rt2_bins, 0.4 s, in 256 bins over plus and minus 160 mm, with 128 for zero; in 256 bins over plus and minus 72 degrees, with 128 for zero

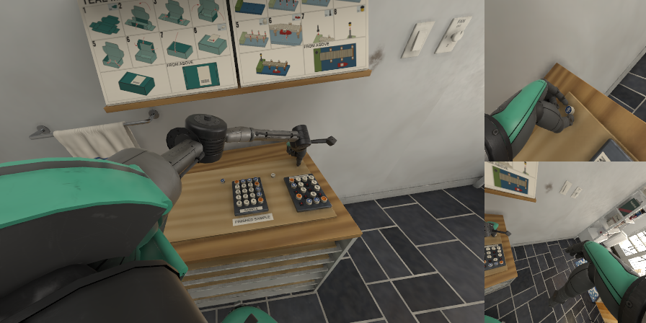R 481 -73 1281, 0 0 -100, 100 0 0, 96, tips 15 -12 123, 21 106 124, 4 106 125, -13 107 122, -28 104 102. L 688 297 774, 0 -1 -100, -86 -51 0, 12, tips 15 -28 124, 15 -66 125, 6 -44 74, -10 -41 66, -21 -39 60. Base. Head 43 34. Camera 128 60 1284, 51 56 -65, 67 -73 -10

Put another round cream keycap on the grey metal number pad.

0 128 128 128 128 128 128 0 128 128 128 128 128 128 128 128 128 128 128 128 128 128 128 128 128 127 128 128 128 255 128 119 126 129 135 126 128 128 126 128 128 126 129 128 125 128 128 128 128 128
